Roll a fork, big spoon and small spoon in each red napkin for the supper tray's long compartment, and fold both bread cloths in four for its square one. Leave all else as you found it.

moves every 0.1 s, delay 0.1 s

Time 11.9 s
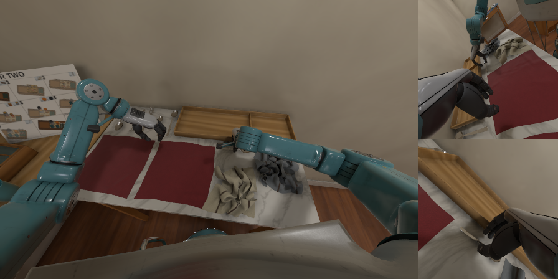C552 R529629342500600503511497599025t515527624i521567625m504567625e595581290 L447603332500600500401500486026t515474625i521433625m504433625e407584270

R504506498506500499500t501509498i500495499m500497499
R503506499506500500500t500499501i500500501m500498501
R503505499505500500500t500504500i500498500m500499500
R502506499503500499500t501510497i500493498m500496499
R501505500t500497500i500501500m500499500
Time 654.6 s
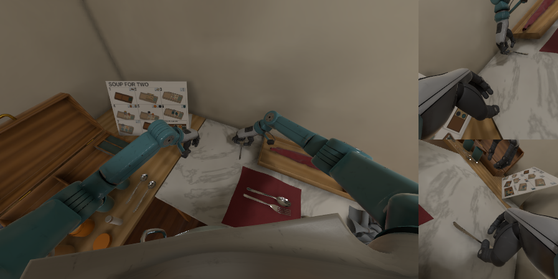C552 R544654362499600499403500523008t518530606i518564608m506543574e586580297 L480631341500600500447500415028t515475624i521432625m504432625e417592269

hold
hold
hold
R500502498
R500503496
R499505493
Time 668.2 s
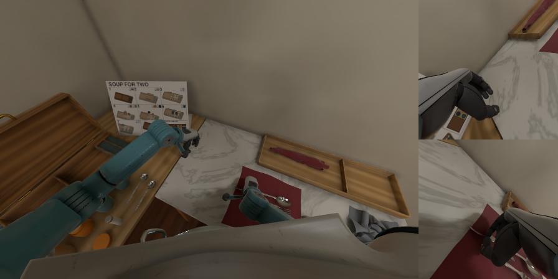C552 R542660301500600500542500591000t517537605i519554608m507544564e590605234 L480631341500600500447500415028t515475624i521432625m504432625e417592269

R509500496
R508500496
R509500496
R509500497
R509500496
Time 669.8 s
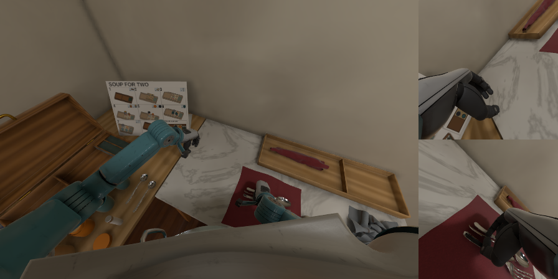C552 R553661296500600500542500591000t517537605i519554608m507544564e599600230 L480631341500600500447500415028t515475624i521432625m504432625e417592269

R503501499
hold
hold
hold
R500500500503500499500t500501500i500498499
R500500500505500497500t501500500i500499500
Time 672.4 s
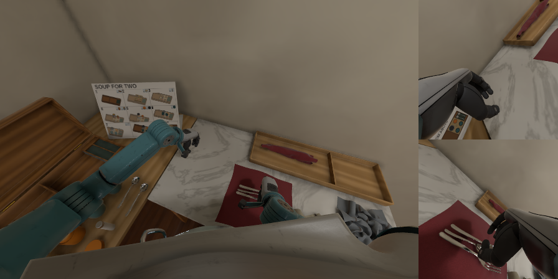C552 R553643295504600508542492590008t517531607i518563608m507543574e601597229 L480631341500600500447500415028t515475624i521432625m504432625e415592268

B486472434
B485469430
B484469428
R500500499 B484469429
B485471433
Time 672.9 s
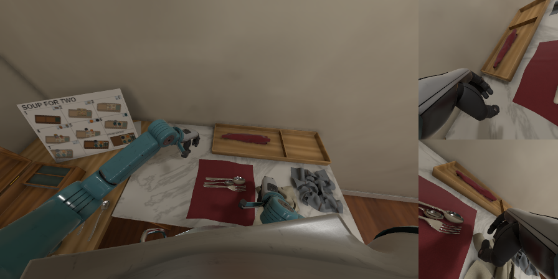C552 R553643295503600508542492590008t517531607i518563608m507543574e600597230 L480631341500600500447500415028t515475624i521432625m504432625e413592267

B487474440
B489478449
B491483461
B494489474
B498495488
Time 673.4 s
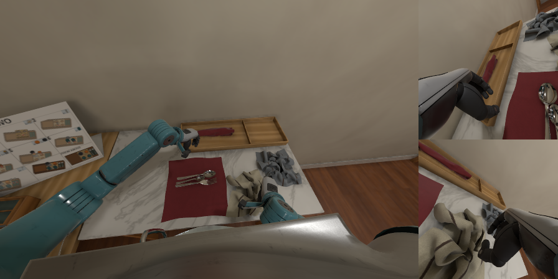C552 R553643295503600508542492590008t517531607i518563608m507543574e601597228 L480631341499600500447500415028t515475624i521432625m504432625e415592269

hold
hold
hold
hold
hold
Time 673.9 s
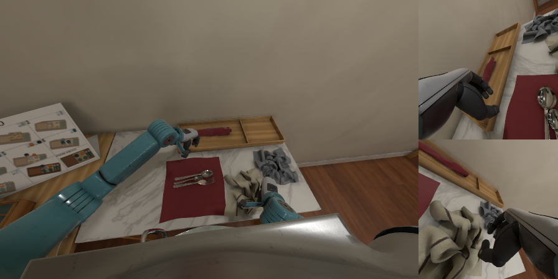C552 R553643295503600508542492590008t517531607i518563608m507543574e602598227 L480631341500600500447500415028t515475624i521432625m504432625e416592269

hold
hold
Rt500498503i499503504m499500503
Rt501489512i499514514m499503518
Rt501477517i499529517m498523541
Rt501465514i503535511m498545545
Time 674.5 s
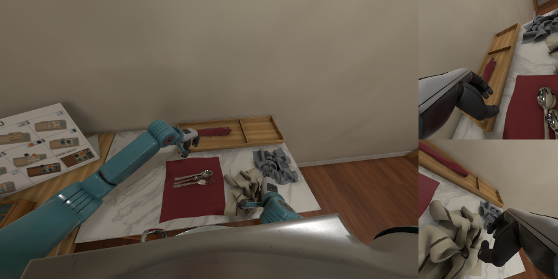C552 R553643295503600508542492590013t518527611i517568614m506543580e602598227 L480631341500600500447500415028t515475624i521432625m504432625e417592269

Rt500472506i505527502m499554532
Rt497481499i504510499m500542511
Rt497491498i502504499m500523501
Rm500510499
hold
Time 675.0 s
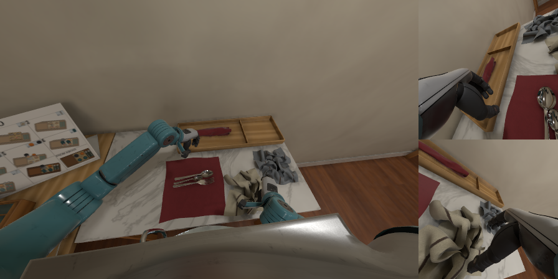C552 R553643295503600508542492590096t516490624i521604625m504602626e602598227 L480631341500600500447500415028t515475624i521432625m504432625e417592269

Rt500501501i500499501m500499500
R499500501t499500500i500499500m500500499
R497500502500499500500t500501501i500498501m500500499 L498501500500499500500i500499500m500499500
R494500505499498500500t500502501m500499500 L496502499500497500500
R491500508499496500500t500501500i500498501 L494502498500496500500t500501500
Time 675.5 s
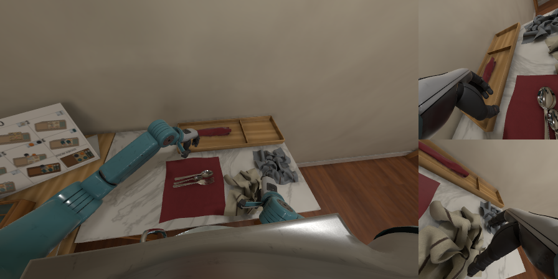C552 R552643295503600508542492591096t515489623i521604624m504605625e601598227 L480631341500600500447500415028t515475624i521432625m504432625e416592269

R488499511499495500500t500504501i500497501 L492503498500495500500
R486499514499495500500i500498500m500499500 L490504497499493500500i500499500m500499500
R485500515498495501500t500504501i500496500m500495500 L490504497499493500500t500501500
R485499514498494501500t500503500i500497500 L490504498500493500500t500501500i500499500m500499500
R485499514498494501500t500505500i500496500m500495500 L490504497500493500500
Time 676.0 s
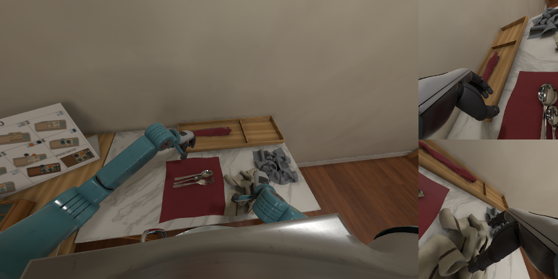C552 R546643301503600505534494594093t515493624i521600626m504603625e597602233 L476633339500600499456499410030t515476624i521431625m504430625e415593266

R485499514498494500500t500501500i500499500m500499500 L490504497499493500500t500501500i500499500m500499500
R485499515499494500500t500510501i500493501m500496500 L489504497499493500500
R485500515499494501500t500502500i500498500m500497500 L489505497499493500500t500501500i500499500
R485499514499494501500t500503499i500497499m500495500 L490505497500493500500t500501500m500499500
R485499514498495500500t500501499i500498499m500495500e491503519 L490504497500493500500t500502500i500499500
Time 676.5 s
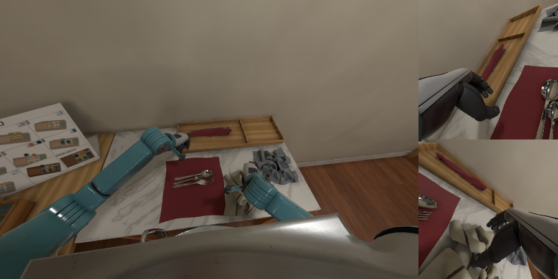C552 R537643309501600502523497597079t516501625i521593626m504596625e590605243 L470635338500600498470498405033t515477624i521429625m504429625e413596261

R484499514498495500500t500503500i500496500m500495500 L490504497499493501500
R485499515499494501500t500505500i500495500m500495500 L490504498499493501500i500499500m500499500
R485499515499494501500t500506500i500494500m500495500 L490504498500493500500
R485499515498494501500i500495500m500495500 L490505497500493500500t500501500i500499500m500499500
R484500514498494500500t500505500i500495500m500495500 L490505497499493500500
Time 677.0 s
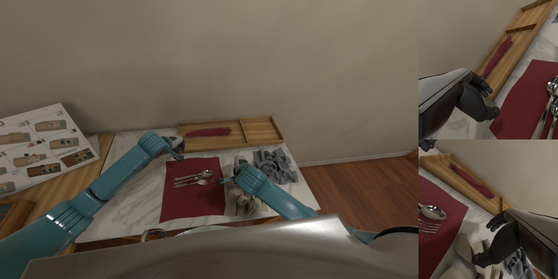C552 R530643316501600500513500599068t516506624i521588625m504589625e586606251 L465637336500600498481498402035t515478624i521428625m504428625e412597259

R485500514499494500500t500501500i500499500m500499500 L490504497499493500500i500499500m500499500
R485500515499494501500t500511500i500493500m500497500 L490505497500494500500t500501500
R485501515499495501500t500502500i500497500 L489506497500494500500i500499500m500499500
R485503516499495500500t500504500i500495500m500495500 L489508497499493500500
R484505516499495500500t499502500m500495500 L489510496499493501500t500501500
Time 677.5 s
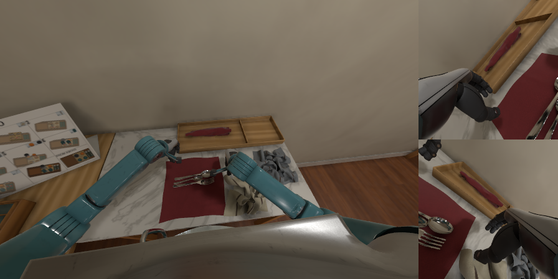C552 R521643324500600497503503600053t516514624i521580625m504584625e580607259 L459640335501600497493497400037t515479624i521427625m504427625e411598255

R484507516499495501500t500504500i500497500m500495500 L489511496499494501500
R485508516500495501500t500503500m500499500 L489512496500494500500
R485508517500495500500t501512498i500491499m500496499 L489513496500494500500
R485509516499495500500t500501500i500499500m500499500 L489512497499494500500i500499500m500499500
R487509514500495501500t500509498i500493499m500495499 L491512497499495500500
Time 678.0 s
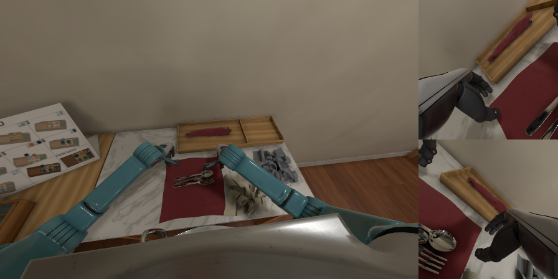C552 R513647332501600495494505600044t516519624i521576625m504578625e573606266 L454646332501600496505496400039t515480624i521427625m504426625e410600251

R490509511500496501500t499497501i500501501m500498501 L493512497500496500500
R493510507t500504500i500497500m500499500 L495511498500497501500
R497510504t500496501i500503501m500500501 L497511499
R499510502 L499510500500499500500
R500509500m500499500 L500508500
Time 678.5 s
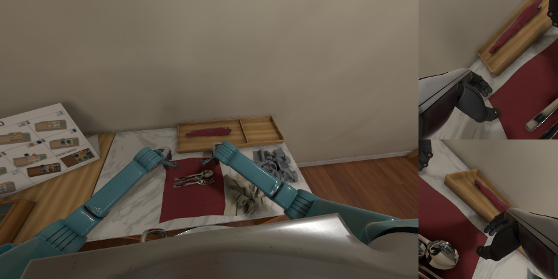C552 R508652338500600495488505599036t515523624i521572625m504575625e568605270 L450652331500600495512495401039t515480624i521426625m504425625e411601249

R500507499 L500506500
R500505500 L500504500
R500503500 L500502500
hold
hold
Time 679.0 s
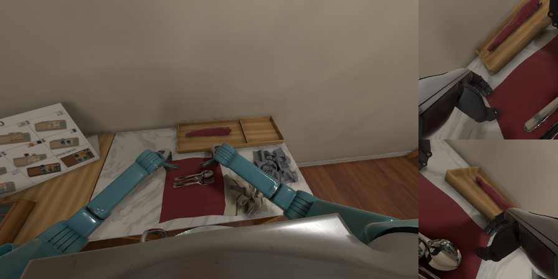C552 R508655338500600495488505599040t515520624i521575626m504575625e568606269 L450655331501600495512495401039t515480624i521426625m504425625e412601248

hold
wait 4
R500501500 L500502500
R500503500e502499503 L500503500
R500505500 L500505499
R500505500 L500505500
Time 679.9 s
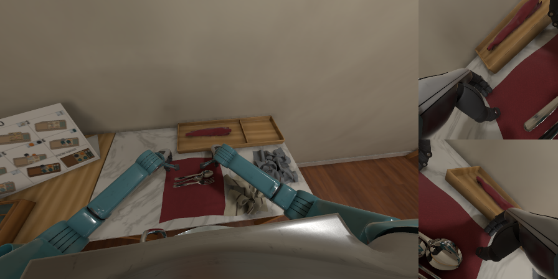C552 R508656338500600495488505599040t515520624i521575626m504574625e568605270 L450656331501600495512495401039t515480624i521426625m504425625e412601248

R500505499 L500505500
R500504499 L500504500
R500503500 L500503500
R500502500 L500502500
R500502500
Ri501500499
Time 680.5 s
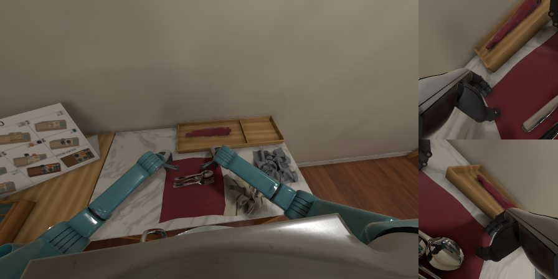C552 R508658338500600495488505599040t515520624i521574625m504574625e568605270 L450658331501600495512495401039t515480624i521426625m504426625e412602248

L500502499
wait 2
R500501499t500502500 L500502499t501499500i500501500m500501500
R500501498t500509499i500496500m500498500 L500502498t501492499i500505499m500503499
Rt500501500i500501500m499500500 Lt500498500i500501500m500501500
Rt500508499i499495500m500497500 Lt501491499i500505500m500503500
R501501499501500500500t500498501i500500501m500499501 L500502498500500500500t500502501i500498501m500499501
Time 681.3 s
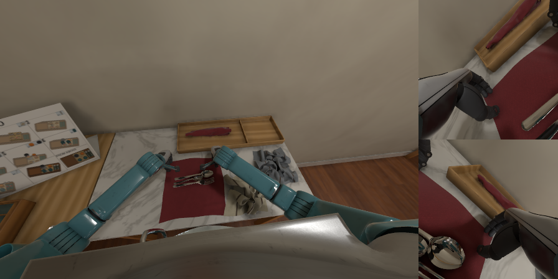C552 R508658337500600495488505599034t515524624i521573625m504573625e568606269 L450658331501600495512495401032t515475624i521429625m504428625e412602248

R501501498t500503499i500498500m500499500 Lt500493499i500504500m500502500
Rt500497500m500499500 L500502498t499504501i500500501
Rt500499500i500497500m500497500 L500502498500500500500t500501500i500502500m500502500
R500501500t500505500i500496500m500498500 L500502498t500500501m500501500e497499500
R500501499t501516496i500491498m500496499 L500502498t501494499i500504499m500501500
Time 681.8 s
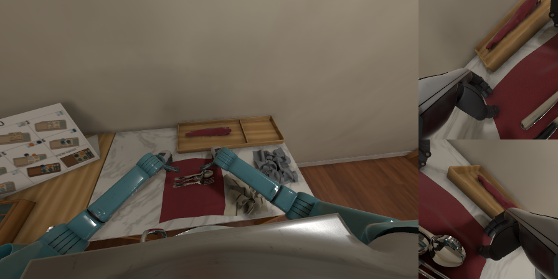C552 R508658337500600496488504599031t515524624i521570625m504570625e569606269 L450658330501600496512496401030t515475624i521431625m504430625e412602247

Rt502525493i499486496m500493498 Lt500499500i500501500m500500501
R500500499t502518494 Li500501500m500502500
R500500499501500500500t501508498i500494499m500495499 L499501498500500500500t500498500m500501500
R500500499t498481506i501510504m500503502 L499502497t501489498i500506499m500503499
R500500499 Lt501482495i499511497m500505498
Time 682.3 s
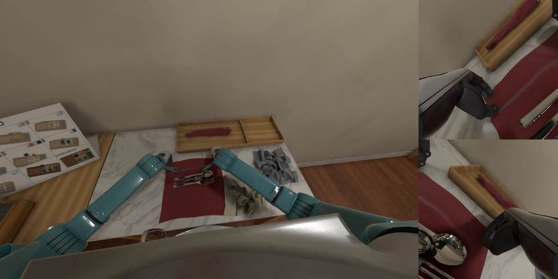C552 R508658336500600497488503599004t517543620i521559623m504563624e569606268 L450658330501600497512497401021t516469624i521434625m504432625e411602246

Rt499486504i500506502m500502502 L500501499t501481494i499512497m500506499
R501500499i500502501 L500500499i500509498m500505499
R501501498 L500500499501500500500t499515504i501492503m500499502
Ri500501500 L500500499
Rt500501500i500499500 Lt499514504i500494502m500499502
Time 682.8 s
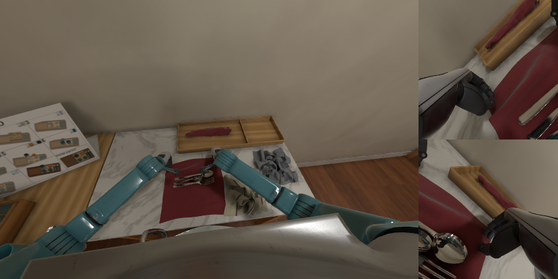C552 R508658335500600497488503599022t515528624i521565626m504565625e570606267 L450658329501600498512497401013t516465623i521438625m504436625e411602246

R500501499501500500500i500498500m500498500 L500501499i500498501
R500501499 L500501499500500501500i500499501
R500501499t500501500m500498500
Ri500499500 L500502499500500500500
Rm500499500
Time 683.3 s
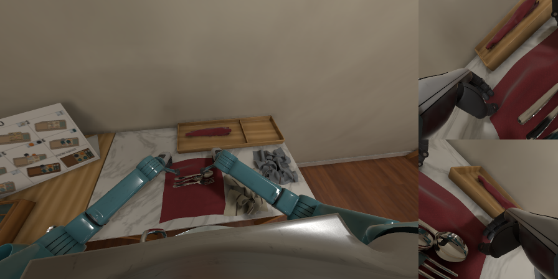C552 R508658335500600498488502599019t516530624i521563626m504563625e570606267 L450658329500600498512498401019t515470624i521437626m504436626e411602245

Lm499500500
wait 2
R500500500499500500500 L499501500496500500500t500501500i500498500m500499500
R500499500498500500500i501501500m500501500 L499501501491500499500t500502500i500496500m500497500
R500498501497500499500 L499500502487500499500
R500497502497500499500 L500500503485500499500t500503500i500495500m500496500
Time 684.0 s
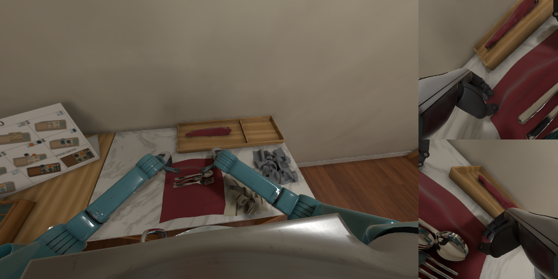C552 R508658335500600497488503599018t516530624i521563626m504563625e570606267 L450657329501600493512493401020t515471624i521436625m504436625e411601247

R499497501497500500500i500501500 L499500503484500498500i500495500m501496500
R500497501497500500500t500498500i499503500m500503500 L499500503485500498500t500503500i500493500m501495500
R500497501 L500500502490500499500i500493500m501495500
Rt500498500 L500500501494500500500t500504501i500491501m500494501
R500499501t500496500i500503500m500503500 L500500499498500500500t500503500i500491501m500494501
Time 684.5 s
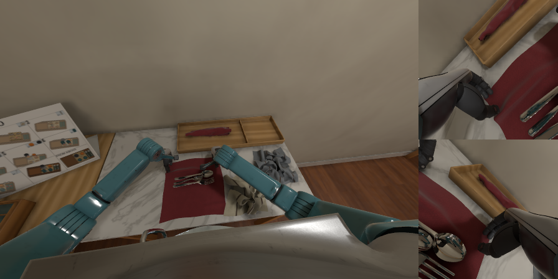C552 R508656335501600492488508599023t515528624i521566626m504566625e569606269 L450656329504595469512468406029t515475624i521431624m505430625e415598258

R500500501501500500500t500497500i500502500m500502500 L500501499501500500500t500504500i500491501m500494501
R500500501502500500500t500495500i500505500m500505500 Lt500503500i500491501m500494501
R500500501t500498500i500502500m500502500 L499502499502500500500t500504500i500491500m500494500
R500500501502500500500t500495500i500505500m500505500 Lt500504500i501490500m499493500
R500500501t500498500i500502500m500502500 L499502499502500501500
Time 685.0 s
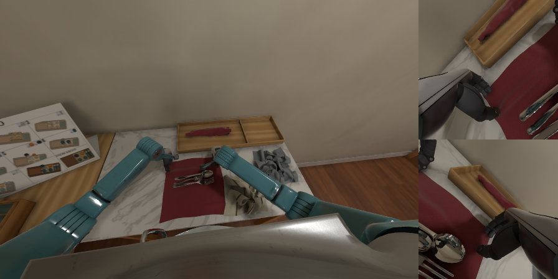C552 R509656335501600494488506599032t515524624i521570626m504570625e569606269 L450656329504595470511470405040t515479624i521425625m504424625e414599257

R500501501502500500500t500494500i500505500m500506500 L500502499502500501500t500504500i501491500m499494500
Ri500504500m500504500 L500503498504500501500t500502500i500494501
R500502500502500501500 L500504498508500501500m500498501
R500503500502500501500 L500505497511500501500i500499501m500500501
R500504500502500500500 L500506497512500501500t501497500i500501500
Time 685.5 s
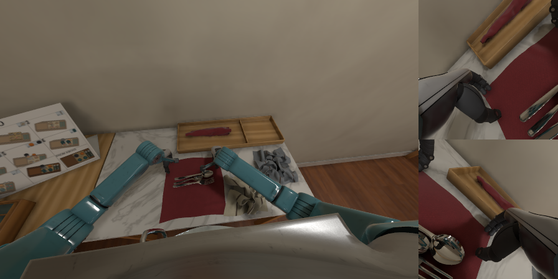C552 R509656336500600497488503599043t515518624i521576626m504576625e569606268 L450656329503598478512478403051t515484624i521418625m504418625e413600254

R500504500502500500500 L500506497512500501500t501489499i500507500m501503500
R500503500502500500500 L500506497510500501500t502480496i499513498m501506498
R500503500 L500505497507500501500t502478495i499515498m500507499
R500503500501500500500 L500504498505500501500t499510501i500498500m500502500
L500503499504500501500i501491502m500499502
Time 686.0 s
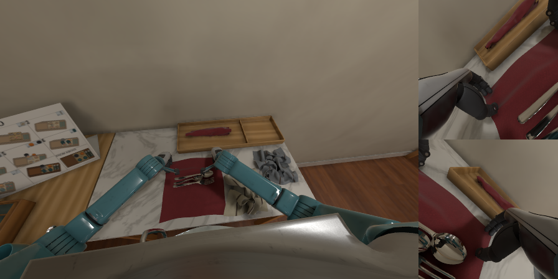C552 R509658336500600501488500599044t515518624i521576626m504576625e570606267 L450658329501600497512497401024t517466621i521430624m504424624e411602245

L500502499i501488502m500497502
R500503500 L500503499501500500500t500510501i501491501
Lt500508501
Lt500507501m500498501
Lt500507501i500501500
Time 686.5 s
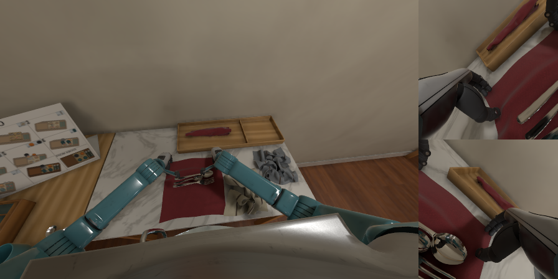C552 R508658336500600501488499599044t515517624i521576626m504576625e570607267 L450658329500600502512502401044t515480624i522420626m504424626e411603243

Lt500507501i499504500
Rt501500500 Lm499498500
Rt501502500i500498500m500499500 Lt500503501i500502500m499500500
Ri500499500 L500504498499500500500t500499500i500502500m500502500
R501503498t501506500i500497500 L500504497t501492499i500505499m501505499
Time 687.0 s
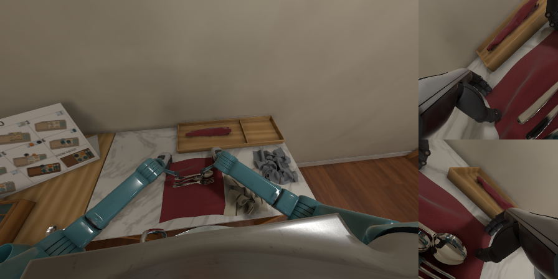C552 R508658336500600501488499599044t515517624i521576626m504576625e570607267 L450658329500600502512502401045t515483625i521422626m503423626e411603244

Rt501510499i500494499m500497499 Lt501486497i500509498m501507498
Rt501515498i500491499m500496499 Lt501486497i500509498
Rt502519496i500488498m500493499 L500503500t501488498i500507499m500505499
R500502499t501512497i500492498 L500502499t500496500i500503500
Rt500503500i500497500m500496500 Lt500501501i500500501m500502501e497498500
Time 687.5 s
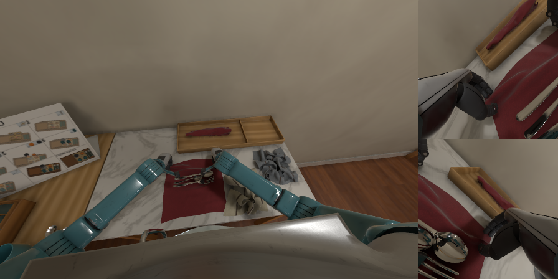C552 R509658336500600501488499599023t516531623i521567624m504571624e570607266 L450658328500600501512501401022t516469622i521432624m504430624e411603243

R500501498m500498500 L500501498t500503501
R500501499t499496502i500502501 Lt500504501i500499501m500500501
R501501498t499492502i500505501m500502501 L500502498t499506502i500498501m500498501
Rt499489502i500507501m500504501 Lt499508502i500496501m500496501
R500501499500500500500t499492502i500505501m500501501 L500502498t499506501i500498500m500498500
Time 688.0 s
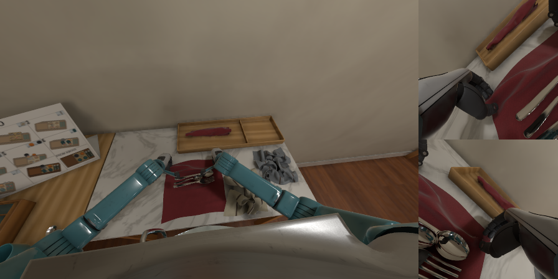C552 R509658335500600501488499599020t516532623i521565625m504568625e570607265 L450658327500600502512501401024t516471623i521431625m504432625e410602243

R500502499t500492501i500503501m500501501 L500503498t500506501m500499500
R500502498 L500503497t500506501
Rt500494501 Lt500506501
Rt500498501i500498500m500498500 Lt500503500m500501500
R501503498t500504499i500496499m500498499 L500503498t500498500i500501500
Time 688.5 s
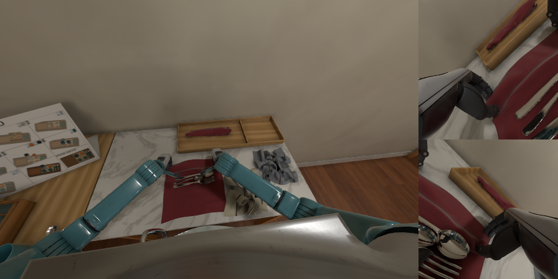C552 R509658334500600501488499599031t515524624i521570626m504570626e570607265 L450658327500600501512501401030t515475624i521430625m504430625e410602243

R501503498t501511498i500492498m500496499 Lt501490498i500505499m500503499
Rt501515496i500491497m500495498 L500503498t502482496i500511498m500505499
R500502500t501511497i500493498 Lt502480494i499512497m500506498
Rt500504499i500498500m500498500 Lt501488496
Rt500497501i500502501m500500501 Lt500499500i500501500m500502500
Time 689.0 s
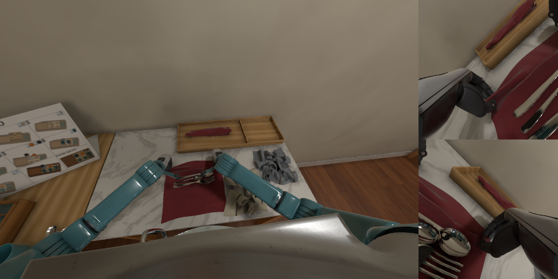C552 R509659334500600501488499599010t516538621i521560623m504564623e571607265 L450658326500600501512501401007t517459621i521439623m504435624e410602242

Rt499495502m500501501 Lt499506503i500497501m500500501
Rt499495502i500503501m500501501 Lt499508504i501496502m500499502
Rt500496502
Ri500502501 Lt499505501
Rt500497501 Lt499503501m500500501
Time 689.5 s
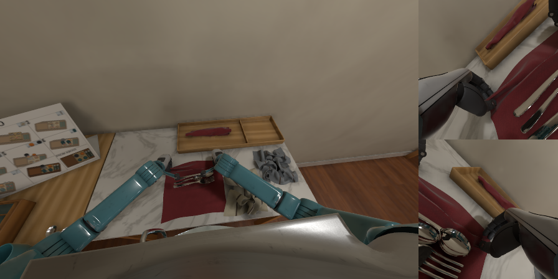C552 R509658334500600501488499599014t515534623i521562624m504564624e571607265 L450658326500600501512501401009t516462623i521438624m504437624e410602242

hold
Lt500503501
Rt500497501
Li500499501m500499501
Rt500497501 Lt500503501
Rt500496501 Lt499505501i500498500m500498500
Rt500495501i500502501m500501501 Lt499506501i500497500m500497500
R501502499 Lt500508501m500496500
